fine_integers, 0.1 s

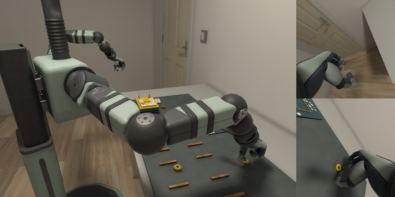R 439 -591 32, 1 0 -100, 97 -24 1, 17, tips 14 19 90, 14 60 92, 5 37 62, -8 34 55. L 502 370 136, 0 0 -100, -99 -17 0, 17, tips 14 -19 90, 14 -60 91, 6 -36 63, -8 -34 56. Base. Camera -121 -791 469, 55 74 -39, 80 -60 -2
43903,-59126,3233,24692,19348,144,1710,1368,1869,9036,1395,6004,9156,547,3674,6243,-829,3372,5540,50165,37030,13583,-24035,20214,31,1732,1385,-1854,9012,1382,-6046,9138,568,-3647,6275,-817,-3384,5560,0,0,0

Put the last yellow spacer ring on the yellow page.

43985,-58674,2132,24689,19348,142,1719,1350,1917,9035,1397,6010,9152,546,3619,6300,-827,3372,5551,50164,37019,13585,-24043,20222,4,1771,1386,-1833,9012,1358,-6049,9130,565,-3647,6284,-827,-3384,5596,-5,10,-2
